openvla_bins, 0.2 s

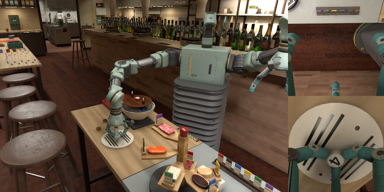R -142 225 1112, 0 93 37, -82 21 -53, 25, tips 0 -22 132, 18 9 132, -17 9 132. L 482 -11 755, 0 93 37, -89 -18 42, 142, tips 0 82 147, 71 -41 147, -71 -41 147. Base. Camera 1411, 0 -93 -37

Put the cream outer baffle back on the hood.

128 110 120 128 128 128 17 128 128 128 128 128 128 128 128 128 128 128 128 128 128 128 255 128 128 128 128 128 128 128 128 128 128 128 128
